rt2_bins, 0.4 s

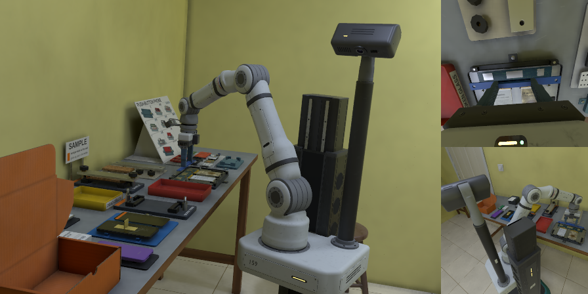R -92 -537 66, -1 0 -100, -93 -37 0, 69. Base. Camera 1366 634 502, -81 -56 -19, -58 81 7

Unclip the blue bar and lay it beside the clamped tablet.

0 147 80 115 127 128 128 118 128 128 128
